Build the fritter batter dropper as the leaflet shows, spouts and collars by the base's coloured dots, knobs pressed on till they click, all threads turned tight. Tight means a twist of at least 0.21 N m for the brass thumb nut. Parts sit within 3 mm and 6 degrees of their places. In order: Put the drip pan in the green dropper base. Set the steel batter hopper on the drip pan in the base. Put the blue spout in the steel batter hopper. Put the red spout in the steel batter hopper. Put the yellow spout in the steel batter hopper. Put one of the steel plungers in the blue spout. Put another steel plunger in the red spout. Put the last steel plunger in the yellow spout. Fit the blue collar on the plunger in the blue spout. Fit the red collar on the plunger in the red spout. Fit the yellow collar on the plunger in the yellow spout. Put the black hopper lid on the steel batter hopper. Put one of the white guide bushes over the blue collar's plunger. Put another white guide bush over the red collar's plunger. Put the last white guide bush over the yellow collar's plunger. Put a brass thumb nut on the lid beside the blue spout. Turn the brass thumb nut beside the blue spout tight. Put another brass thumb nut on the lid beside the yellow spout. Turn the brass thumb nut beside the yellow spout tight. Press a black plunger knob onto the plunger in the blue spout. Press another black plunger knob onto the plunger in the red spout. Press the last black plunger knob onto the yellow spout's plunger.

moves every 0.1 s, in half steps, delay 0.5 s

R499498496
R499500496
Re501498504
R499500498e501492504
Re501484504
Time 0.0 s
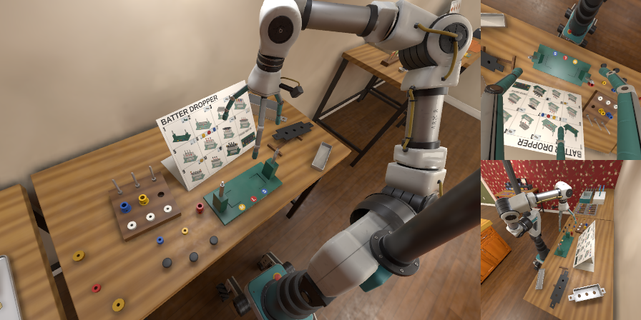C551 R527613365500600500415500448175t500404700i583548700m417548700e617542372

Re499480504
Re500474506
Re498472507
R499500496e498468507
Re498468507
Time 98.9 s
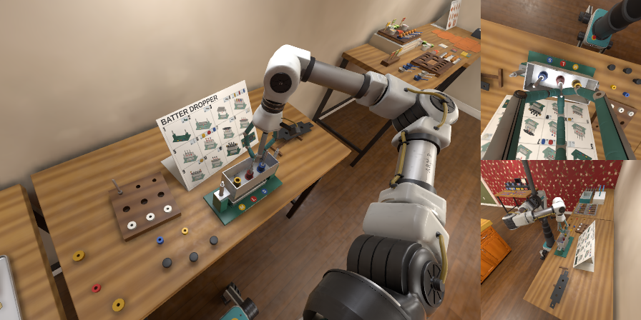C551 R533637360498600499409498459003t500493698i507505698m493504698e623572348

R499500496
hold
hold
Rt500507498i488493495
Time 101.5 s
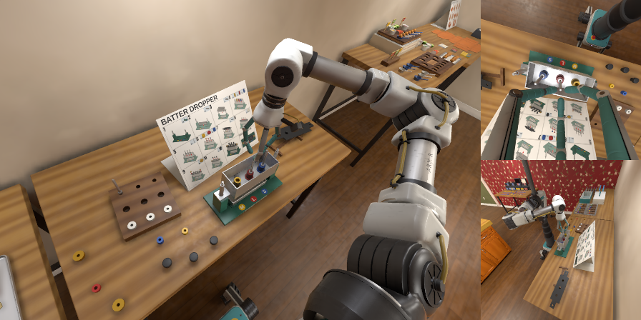C551 R533632360498600499409497459019t500484700i514508699m486508699e622570348

R355532476
R355534476
R357536476502500501500
R358536478
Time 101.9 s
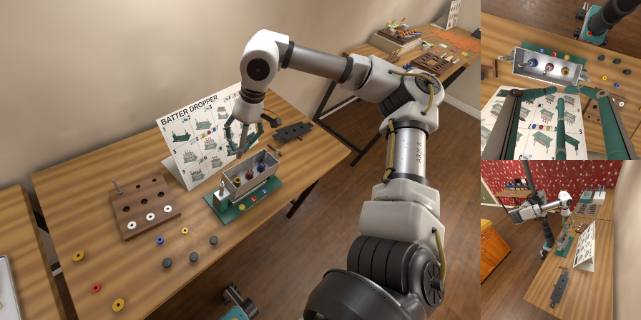C551 R516631358498600499409498459019t500484700i514508699m486508699e605563353

R358538478
R358538478
R360540477
R358540478502500499500
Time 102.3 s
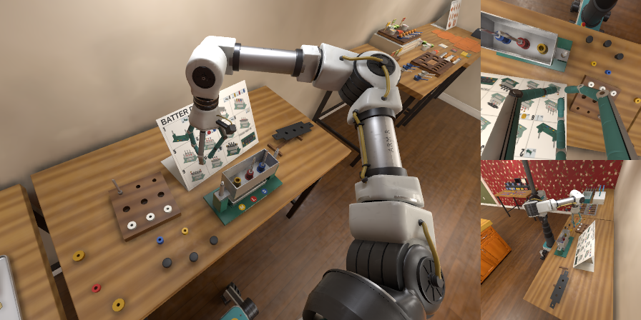C551 R489637354499600498409499459019t500484700i514508699m486508699e579559356

R360542477
R360542477
R375540479
R394534482
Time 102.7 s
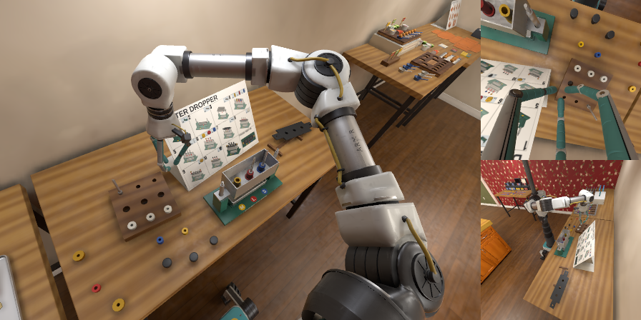C551 R463644350500600499409499459019t500484700i514508699m486508699e552562354

R424526487
R452516492
R474508496
R489504497
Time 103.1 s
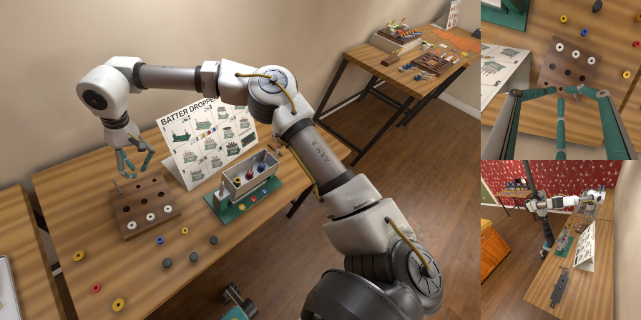C551 R437652347501600499409500459019t500484700i514508699m486508699e526570344

R495502497
hold
hold
hold
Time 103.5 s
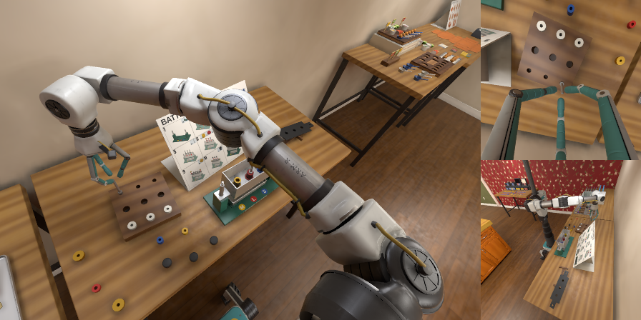C551 R421658344500600499409500459019t500484700i514508699m486508699e510578333

hold
R500514500
R500530500
R500540500
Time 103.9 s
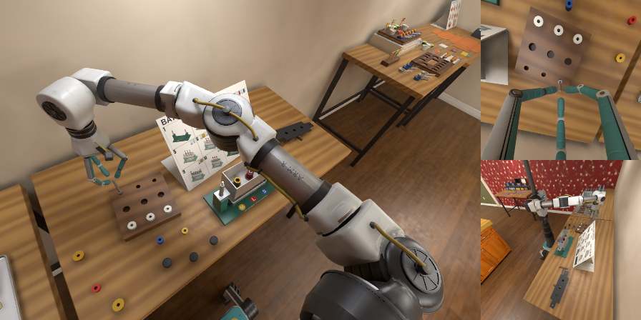C551 R419659344500600500409500459019t500484700i514508699m486508699e508579332

R499534498
R501520498
hold
hold
hold
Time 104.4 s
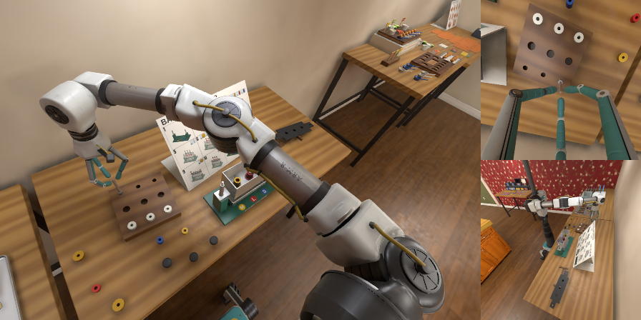C551 R419662345500600500409500459019t500484700i514508699m486508699e508581332

R499498496
hold
hold
Rt500503500i499499501m501499501
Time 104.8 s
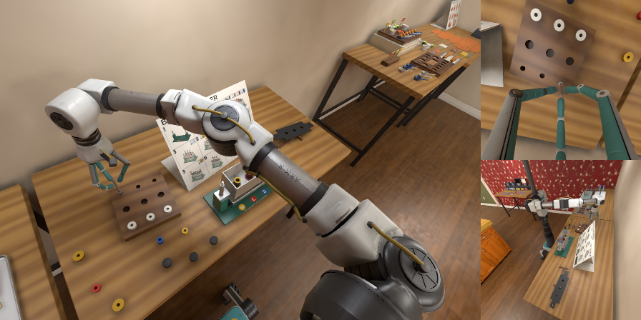C551 R419666345500600500409500459019t500484700i514508699m486508699e508583332

Rt500505500i497498501m503498501
Rt500505500i496498500m504498500
Rt500505500i495497500m505497500
Rt500503499i496498498m504498498
Rt500507498i491495497m509495497
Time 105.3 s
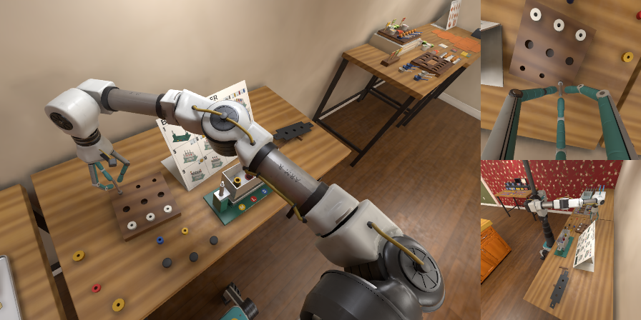C551 R419666345500600500409500459019t500484700i514508699m486508699e508583332

Rt500501500i498499500m502499500
Rt500505498i494497498m506496498
Rt500508497i489494496m511494496
Rt500511496i487492494m514492494
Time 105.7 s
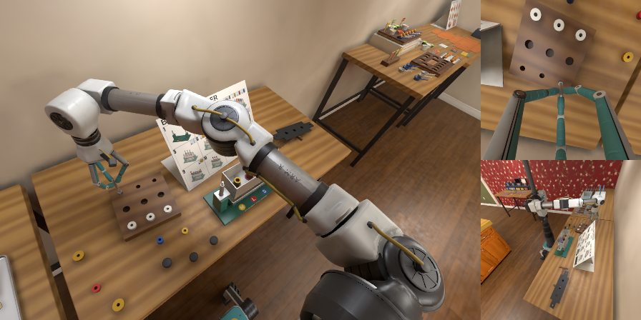C551 R419666345500600500409500459008t500490700i509505700m490506700e508583332

R501494498
R501474498
R501448496t500509497
R503428495
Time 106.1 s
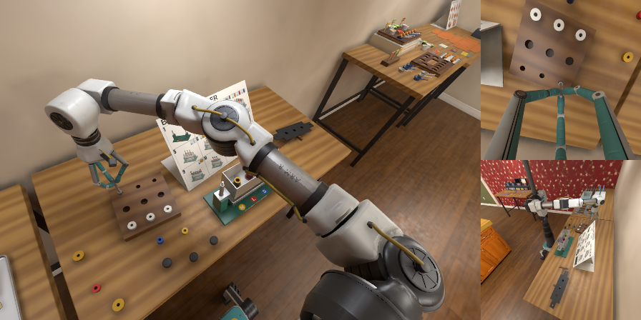C551 R419666345500600500409500459004t500492699i507504699m492505699e508583332

R514422496
R539424498
R568426501
R600428503e594432560
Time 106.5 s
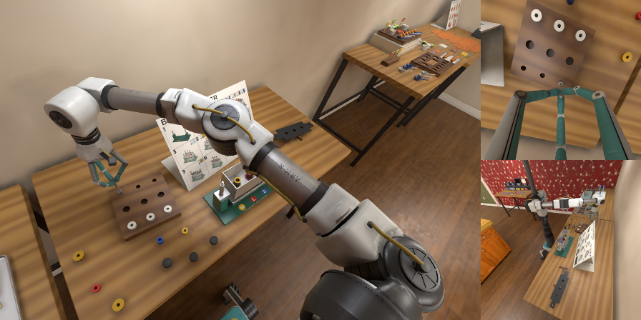C551 R419664345500600500409500459003t500493699i507504699m492505699e508583332

R621428503
R633430502
R635432502
R637436503
